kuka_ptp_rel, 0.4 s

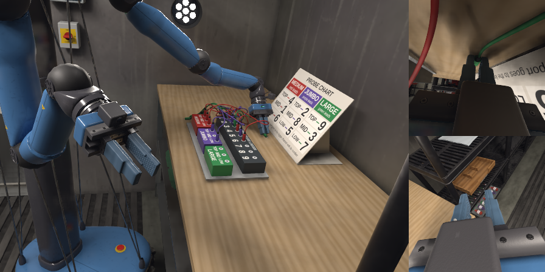R joints 17 0 143 0 -75 0, 524 -353 309, 89 -28 -37, -30 -95 0, 27. L joints 50 46 31 42 -85 75, 557 551 18, 45 -50 -74, 75 67 0, 11. Torso joints 677. Base. Camera 752 -704 581, -32 84 -44, 91 40 10

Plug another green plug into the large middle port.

R: PTP_REL {A1 0.09, A2 -0.03, A3 0.04, A4 0.09, A5 0.00, A6 -0.04}
L: PTP_REL {A1 0.02, A2 -2.11, A3 6.48, A4 -0.15, A5 -3.26, A6 2.88}
L: GRIP(0.4)
